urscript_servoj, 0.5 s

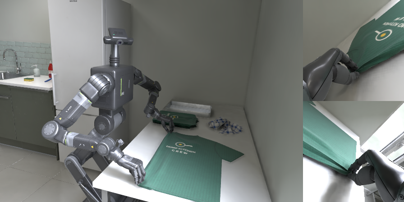R joints -36 33 22 120 38 -32 1, 338 -407 824, 37 0 -93, 93 -1 37, 0, tips 16 37 125, 22 53 126, 8 52 126, -13 47 121, -28 49 110. L joints 35 62 -92 134 -29 -73 100, 334 207 825, 38 0 -93, -93 1 -38, 1, tips 16 -36 125, 22 -52 126, 6 -52 126, -12 -47 122, -28 -49 109. Torso joints 329. Base. Camera 645 -1245 1450, -29 92 -26, 95 31 4
servoj([-0.6218, 0.5733, 0.3876, 2.0985, 0.6668, -0.5509, 0.0127]) # right
rq_move(255) # right
set_thumb([0.016, 0.037, 0.125]) # right
set_index([0.022, 0.053, 0.126]) # right
set_middle([0.008, 0.052, 0.126]) # right
set_ring([-0.013, 0.047, 0.121]) # right
set_little([-0.028, 0.049, 0.110]) # right
servoj([0.6046, 1.0873, -1.6112, 2.3310, -0.5027, -1.2827, 1.7391]) # left
rq_move(252) # left
set_thumb([0.016, -0.036, 0.125]) # left
set_index([0.022, -0.052, 0.126]) # left
set_middle([0.006, -0.052, 0.126]) # left
set_ring([-0.012, -0.047, 0.122]) # left
set_little([-0.028, -0.049, 0.109]) # left
set_torso([0.329])
set_base([0.000, 0.000, 0.0000])

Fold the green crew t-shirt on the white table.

servoj([-0.6195, 0.5727, 0.3833, 2.0936, 0.6655, -0.5490, 0.0109]) # right
set_thumb([0.021, 0.078, 0.101]) # right
set_index([0.018, 0.027, 0.113]) # right
set_middle([0.005, 0.040, 0.119]) # right
set_ring([-0.012, 0.046, 0.121]) # right
servoj([0.6060, 1.0858, -1.6099, 2.3283, -0.4989, -1.2809, 1.7374]) # left
rq_move(255) # left
set_thumb([0.021, -0.077, 0.102]) # left
set_index([0.018, -0.028, 0.114]) # left
set_middle([0.005, -0.040, 0.119]) # left
set_ring([-0.012, -0.048, 0.122]) # left
set_little([-0.027, -0.049, 0.109]) # left
